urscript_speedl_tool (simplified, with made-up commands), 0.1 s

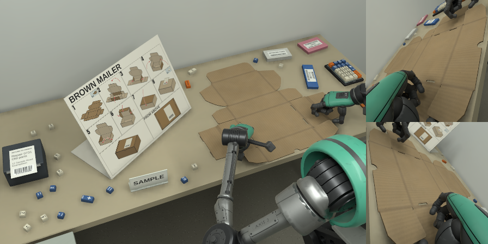R 501 1072 1093, -14 99 5, -93 -15 35, 31, tips 15 15 107, 16 78 107, 6 43 75, -10 41 66, -21 39 60. L 202 1072 956, 4 99 13, -33 13 -93, 31, tips 14 -15 108, 16 -78 107, 6 -44 74, -10 -40 66, -21 -39 60. Base. Camera 1089, 0 70 71, 100 0 0

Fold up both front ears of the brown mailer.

right: speedl(in_tool([0.030, 0.039, -0.067, 0.00, 0.00, 0.00]), a=5)
right: rq_move(179)
right: set_thumb([0.012, 0.010, -0.002])
right: set_index([0.000, 0.000, 0.000])
right: set_middle([0.000, 0.000, 0.000])
right: set_ring([0.000, 0.000, 0.000])
right: set_little([0.000, 0.000, 0.000])
left: speedl(in_tool([0.032, -0.037, -0.068, 0.00, 0.00, 0.00]), a=5)
left: rq_move(179)
left: set_thumb([0.010, -0.003, -0.005])
left: set_index([0.000, 0.000, 0.000])
left: set_middle([0.000, 0.000, 0.000])
left: set_ring([0.000, 0.000, 0.000])
left: set_little([0.000, 0.000, 0.000])
set_base([0.000, 0.000, 0.00])
